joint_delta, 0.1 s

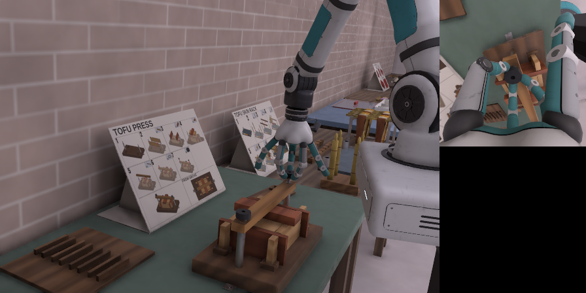R joints 52 22 128 0 30 -143, 312 -319 177, 0 0 -100, -2 100 0, 28, tips 0 -23 146, 98 -32 141, 13 18 146, -12 17 146, -89 -29 145. Torso joints 777. Base. Camera 272 896 563, 19 -95 -26, -98 -21 7

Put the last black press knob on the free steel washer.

R500503499499499432485t500507497i502499498m496493497r504496498l500500500 B500500500
